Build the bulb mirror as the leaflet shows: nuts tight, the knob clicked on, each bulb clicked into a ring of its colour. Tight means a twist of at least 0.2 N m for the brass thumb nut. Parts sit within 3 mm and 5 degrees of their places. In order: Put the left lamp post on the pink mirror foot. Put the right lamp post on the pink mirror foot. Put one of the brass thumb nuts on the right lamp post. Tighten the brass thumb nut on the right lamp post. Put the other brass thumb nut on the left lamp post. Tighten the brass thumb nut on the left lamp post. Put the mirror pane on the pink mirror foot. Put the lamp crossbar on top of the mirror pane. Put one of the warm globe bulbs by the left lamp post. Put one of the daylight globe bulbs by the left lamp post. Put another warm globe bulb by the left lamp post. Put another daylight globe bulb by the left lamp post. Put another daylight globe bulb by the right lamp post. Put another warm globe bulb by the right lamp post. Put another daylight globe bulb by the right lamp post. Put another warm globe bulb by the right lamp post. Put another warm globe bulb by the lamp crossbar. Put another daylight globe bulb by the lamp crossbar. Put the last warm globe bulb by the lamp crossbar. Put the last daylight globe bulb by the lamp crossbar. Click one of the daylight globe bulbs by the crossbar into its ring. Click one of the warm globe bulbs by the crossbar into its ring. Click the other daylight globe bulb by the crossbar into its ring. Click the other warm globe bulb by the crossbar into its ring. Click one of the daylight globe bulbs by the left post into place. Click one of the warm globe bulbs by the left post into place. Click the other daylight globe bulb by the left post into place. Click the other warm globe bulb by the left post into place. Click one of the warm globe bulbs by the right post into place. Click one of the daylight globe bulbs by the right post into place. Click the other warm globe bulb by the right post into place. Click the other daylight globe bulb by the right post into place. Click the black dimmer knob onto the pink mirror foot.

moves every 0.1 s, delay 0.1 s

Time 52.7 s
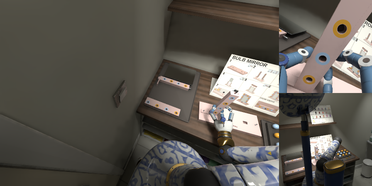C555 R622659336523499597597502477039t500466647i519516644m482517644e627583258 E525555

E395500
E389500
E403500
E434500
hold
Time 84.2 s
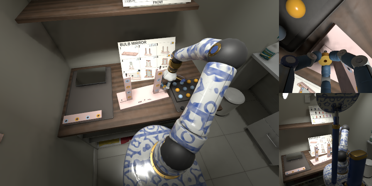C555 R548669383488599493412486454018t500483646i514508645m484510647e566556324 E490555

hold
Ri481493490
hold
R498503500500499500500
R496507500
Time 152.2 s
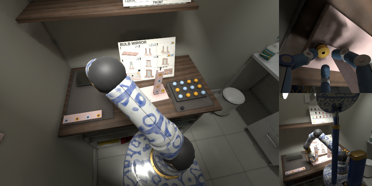C555 R472673362534594509591465523030t500474648i519511647m481510646e481556307 E490555

R494498504e499503504
R490495481t500505499
R500498476
R511504485t500501500
R512505501t500499500
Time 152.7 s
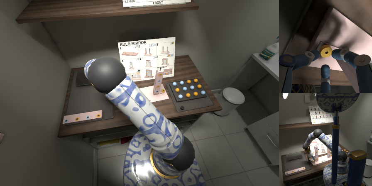C555 R471673359535593509591464523027t500479647i519511647m481510646e481556306 E490555

R504501514
R499499523
R498500525
R494498505t500506499
R490495482
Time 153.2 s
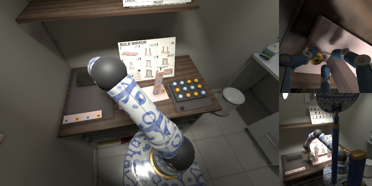C555 R472674366535593508591464523029t500475647i519511647m481510646e481559309 E490555

R499498476t500504499
R511503485t500500499
R512504501t500499500
R504502514
R499500523
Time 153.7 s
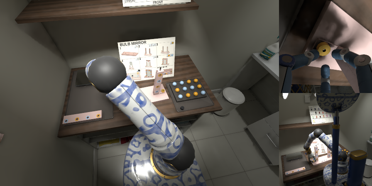C555 R473674359535593509591464523028t500477647i519511647m481510646e481556306 E490555

R498501525
R494498505t500505499
R490495483t500505499
R497498477
R509504487t500500499
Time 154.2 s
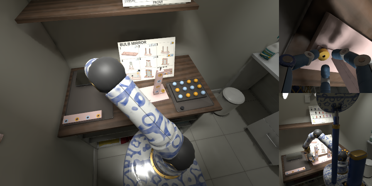C555 R469672361534593509591464523027t500479647i519511647m481510646e480558307 E490555

R511504502t500499500
R506501512
R501500519
R499500522
R494498506t500506499
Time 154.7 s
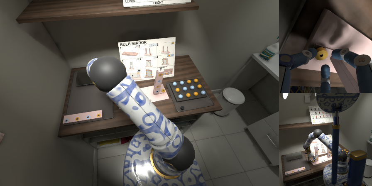C555 R472673364534594509591465523031t500473648i519511647m481510646e481557308 E490555

R488495484t500506498
R490495482t500505499
Rt500501500
Rt500499500
hold
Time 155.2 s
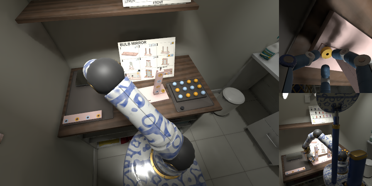C555 R469672360535593509591464523026t500480647i519511647m481510646e480557306 E490555

R500500500499499501500t500497500i502501500m498502501
R503500501497493506500t500497500
R506501503496487511500
R507502503495482514500i501501500
R506504503495479513500m499500500
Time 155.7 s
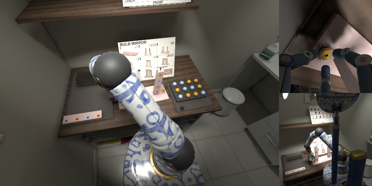C555 R470673361523597508590475536032t500476647i521512647m480512647e485554308 E490555

R504507502496478508500
R502509501498479503500t500503500i497498500m503498500
R501506500499487501500t500505500i495497500m505497500
R500502500500495500500t500505500
Rt500505500i495497500m505497500
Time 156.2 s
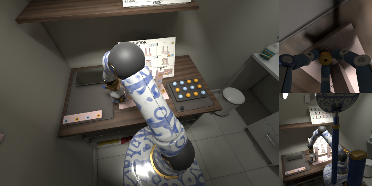C555 R471676362511599509576486564026t500479647i518510647m482510647e494551313 E490555

Rt500505500i498499500m504498500
R500500500500501500500t500507497i489494495m510494495
Rt500514493i481489488m519489488
Rt500520489i474485482m526485482
Rt500519489
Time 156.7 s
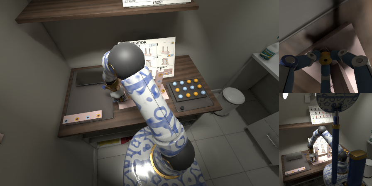C555 R471676362511599509576486563019t500482646i515510646m485509647e493551313 E490555

R500499500500505500500i476485483
R500499500500509500500i476484483m524485482
R500499500500511500500
R500499500500512500500
R500499500500512500500i475486483m522483483
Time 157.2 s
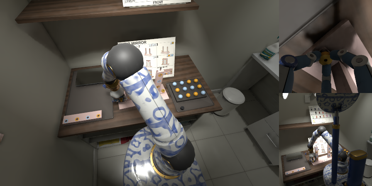C555 R471676362512599507583486553018t500483646i516508646m487510646e492552313 E490555

R500499500500512500500t500521488i471485480m524481481
R499499500500512500500t500524486i468485477m526479478e500501501
R499499500501512500500t500525485i466485475m527478476
R499499501501512500500m526477476
R499499501500511500500
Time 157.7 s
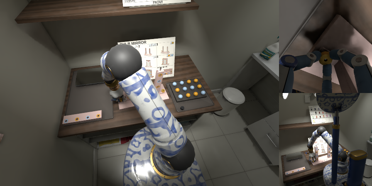C555 R471676361513599505593486534018t500483645i516507646m488511646e491553313 E490555

R500499501500507500500
R500499500500503500500i466485476m526476477
hold
Rm525475476
R500499501500501500500
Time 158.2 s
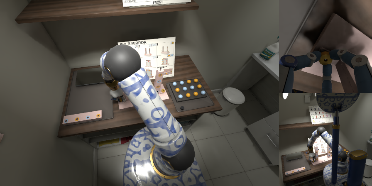C555 R471676361513599504596486526018t500483645i516507646m488511646e491553313 E490555

R500499501500506500500
R500499501500510499500
R499499501500512499500i466487475m525474476
R500499501500512500500
R500499501500513500500
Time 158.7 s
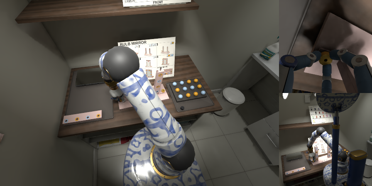C555 R471676362514599502598486513018t500483645i516508646m488511646e490554313 E490555

R500499501500513500500t501524486i466487476m524473476
R500499501500512500500
R500499501500512500500
R500499501500513500500
R500499501500512500500
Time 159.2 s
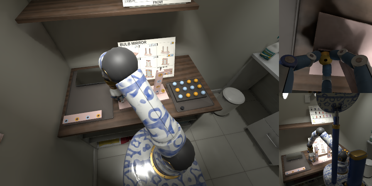C555 R471676362514599498599486492018t500483645i516508646m488511646e489555313 E490555

R500499501500508499500t501525485m523472476
hold
R500499501501502500500
Rt501524486i465488476m523471476
hold
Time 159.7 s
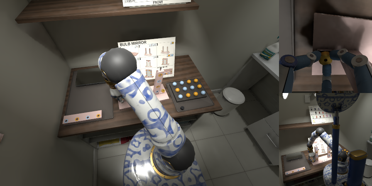C555 R471676362513599498598486484018t500483645i515508646m488510646e488555313 E490555

Rt501519490i473490484m521478482
R500499501500497499500t500507497i490496496m507492496
R500499500500491499500t500499500i501499500m499500500
R500499500500476500500t500499500i501500500m499501500
R500499500500462500500t500498499i502500499m499501499
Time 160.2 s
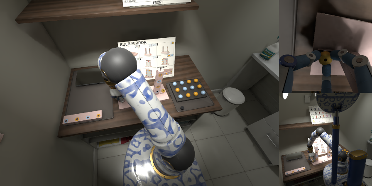C555 R471676362514599499599486494021t500481646i516510647m486511647e488555313 E490555

R501499499500456500500i502500499m499501499
R500499499500458500500t500497499i503500499m498502499
R501500499500467500500t500497500
R500500499500478500500t500500502i499500501m497499501
R500500500500488500500t500506502i497499501m497499501
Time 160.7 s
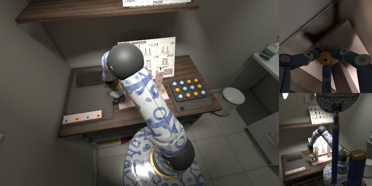C555 R471676362511599508580486559028t500477645i519510646m483513646e493552313 E490555

Rt500508501
Rt500505500i496498500
Rt500502499i498499500m501499500
R501500500t500511494i486492492m514492493
Rt500521488i475486483m525485485
Rt500522488i475485483m524486485
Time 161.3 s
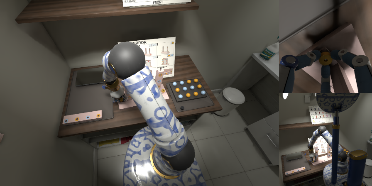C555 R470676362511599509576486564022t500482647i516509647m483510646e494551313 E490555

R501499500500501500500m522487486
R501499500500505500500t500519490i478486485m520488487
R500499500500509500500m519487488
R500499500500512500500t500521488i474485482m522485485
R500499500500512500500t500520489i475486483m521486486
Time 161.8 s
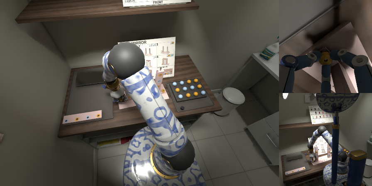C555 R471676362511599508580487558019t500483646i516508646m485510645e493551313 E490555

R500499501500512500500
R500499501500512500500t500522487i471486480m522484484
R500499501501512499500t500525485i468485477m525482481
R500499501501512499500t500526484i466485475m525481480
R500499501500512500500i465486475
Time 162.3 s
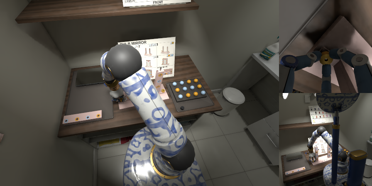C555 R471676361513599505591486540018t500484646i518506646m487510645e491553313 E490555

R500499502500512500500t500525485i465487476m523481481
R500499502500508500500
Rt501525485i463489475m521481482
hold
hold
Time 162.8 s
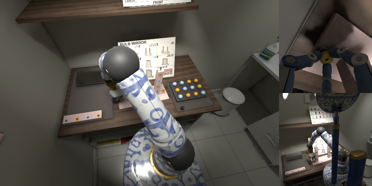C555 R470676361514599503595486526018t500484646i519504646m489510644e490553313 E490555

R501500502501505500500t501525485i463490475m520480482
R501500502501510500500e501501502
R501499502500513500500t501525485i462491475m520479482
R501500502500513500500t501526485i462491474m520478482
R501500500500512500500t501525485i464493476m522477481
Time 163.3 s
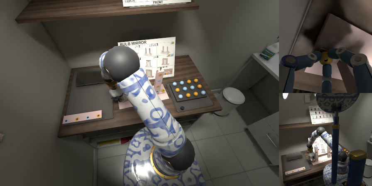C555 R470676362514599501598486513017t500484645i516503645m487511645e490554313 E490555

R502500499500512500500t501525485i465494476m523476479
R502500500500513500500t501524485i464495476m522474479
R502500499500513500500t502524485i464496476
R502500499501512500500t502524485i464497476m521472479
R502500499501511500500t502524486i463499477m520471480
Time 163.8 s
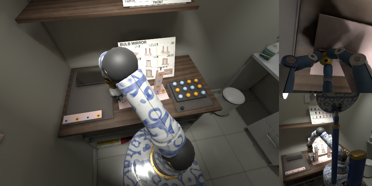C555 R470676362514599498599486492016t500485645i516501645m488513644e489555313 E490555

R502501499500508500500t502524485m519471480
Rt502524485i464501477m518470480
R502502498t502524485i463501477m518469480
Rt502524485i463502477
Rt501519490i470500483m516475485
R502502498500498500500t500507497i491499496m506493496
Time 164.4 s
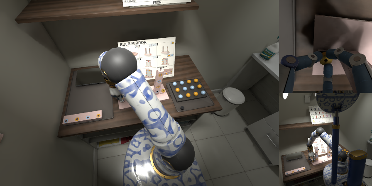C555 R470676362514599498598486484016t500485645i515501644m488513644e488555313 E490555

R502501498500496500500t500499500i501500500m499500500
R501495498500498500500t500499500i501501500m499501500
R500488499500502500500t500499499i501502500m497501500
R499483500500504500500t500499499i501502500m497502500
R498483500500504500500t500495500i504505501m495501501
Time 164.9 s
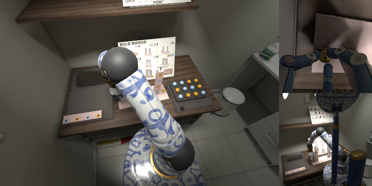C555 R470673362514599498598486486019t500483646i517501644m488513644e489554312 E490555

R498490500t500494501i504507502m495500502
R499496500i503508502m495498502
Rt500497501i502506501m496498502
Ri501504501m497499501
R500500500500498500500
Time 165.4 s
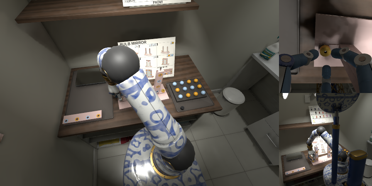C555 R470669362514599497597486483030t500477646i521510646m481513646e490552310 E490555

R501503500500489500500
R501505499500478500500i500501500
R502506499500472500500
R502507499500469500500
R502508499500469500500
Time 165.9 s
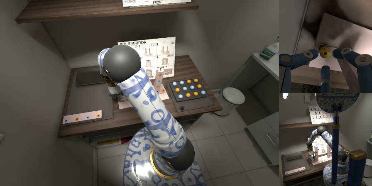C555 R470670362514599501599486510032t500476646i521512647m479512646e491551311 E490555

R502508499500469500500
R501510499500470500500
R500511499500474500500t500503500i497499500m502498500
R501508499500484500500t500505500i496497500m504497500
Ri496497500
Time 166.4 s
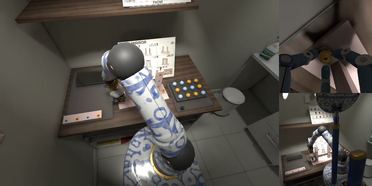C555 R471676361512599508579486560031t500476646i521512647m480512646e493551313 E490555

Rt500505500i496497500m504498500
Rt500505500i499500500m504498500
Rt500501500i498499499m502499500
Rt500510495i486492492m512493493
Rt500518490i476486485m522487486
R500500500500501500500t500520489i475485484m523487485
R500499501501505500500m522487486
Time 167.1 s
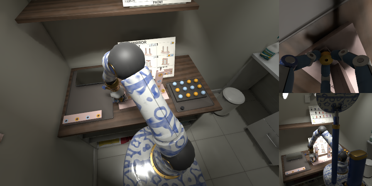C555 R471676361511599508576486564020t500482647i516510646m485509646e494551313 E490555

R500499501501509500500t500522488i474483482m524486483
R500499501500511500500t500521488i475484483m522487485
R500499501500512500500t500523486i471483480m525486482
R500499501501512500500t500525485i468483477m527484480
R500499501501512500500t500526484i466483476m527483479
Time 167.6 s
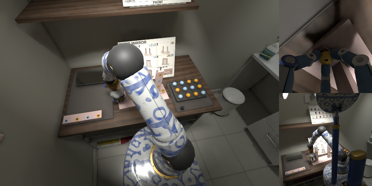C555 R471676361512599506585487551019t500482646i518508646m487508645e492552313 E490555

R500499501500512499500m527482478
R500499501500512499500i466485476
R500499501501512500500
R500499502501512500500
Ri464488476m524480479
